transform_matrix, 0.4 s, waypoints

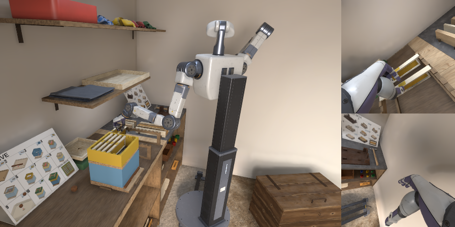R 412 -470 462, 0 0 -100, 100 0 0, 96, tips 15 -12 123, 21 106 124, 4 106 125, -13 107 122, -28 104 102. L 394 560 145, 0 0 -100, -71 -70 0, 7, tips 15 -31 125, 16 -63 126, 7 -44 74, -10 -40 66, -21 -39 59. Base. Camera -990 971 835, 80 -49 -36, -50 -86 5
right matrix: 0.000 1.000 0.001 0.412 1.000 0.000 0.000 -0.470 0.000 0.001 -1.000 0.462; gripper: 0.096; thumb: 0.015 -0.012 0.123; index: 0.021 0.106 0.124; middle: 0.004 0.106 0.125; ring: -0.013 0.107 0.122; little: -0.028 0.104 0.102
left matrix: 0.701 -0.713 -0.001 0.394 -0.713 -0.701 0.000 0.560 -0.001 0.001 -1.000 0.145; gripper: 0.007; thumb: 0.015 -0.031 0.125; index: 0.016 -0.063 0.126; middle: 0.007 -0.044 0.074; ring: -0.010 -0.040 0.066; little: -0.021 -0.039 0.059
base: 0.000 0.000 0.000

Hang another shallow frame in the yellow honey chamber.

right matrix: 0.000 1.000 0.001 0.412 1.000 0.000 0.000 -0.469 0.000 0.001 -1.000 0.462
left matrix: 0.705 -0.709 0.002 0.394 -0.709 -0.705 -0.002 0.561 0.003 0.000 -1.000 0.130; thumb: 0.015 -0.030 0.125; index: 0.015 -0.063 0.125; ring: -0.010 -0.041 0.066
base: 0.000 0.000 -0.001
